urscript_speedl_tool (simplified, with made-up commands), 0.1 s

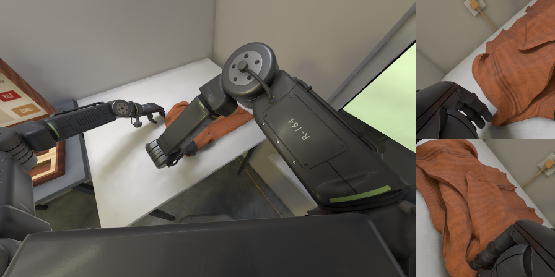R -88 523 280, 2 100 3, 50 -4 87, 0, tips 12 32 105, 22 40 105, 2 42 105, -10 38 102, -23 40 92. L -242 523 471, 14 98 16, -64 21 -74, 35, tips 12 -13 105, 18 -60 105, 3 -60 105, -10 -60 103, -23 -61 92. Base. Head -3 56. Camera 1326, 0 83 56, 100 0 0

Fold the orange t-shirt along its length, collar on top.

right: speedl(in_tool([0.000, 0.000, 0.000, 0.00, 0.00, 0.00]), a=5)
right: rq_move(254)
right: set_thumb([0.000, 0.000, 0.000])
right: set_index([0.000, 0.000, 0.000])
right: set_middle([0.000, 0.000, 0.000])
right: set_ring([0.000, 0.000, 0.000])
right: set_little([0.000, 0.000, 0.000])
left: speedl(in_tool([0.006, -0.005, -0.035, -0.11, 0.01, 0.00]), a=5)
left: rq_move(128)
left: set_thumb([0.010, -0.008, 0.006])
left: set_index([0.000, 0.000, 0.000])
left: set_middle([0.000, 0.000, 0.000])
left: set_ring([0.000, 0.000, 0.000])
left: set_little([0.000, 0.000, 0.000])
set_base([0.000, 0.000, 0.00])
set_head([0.00, 0.00])
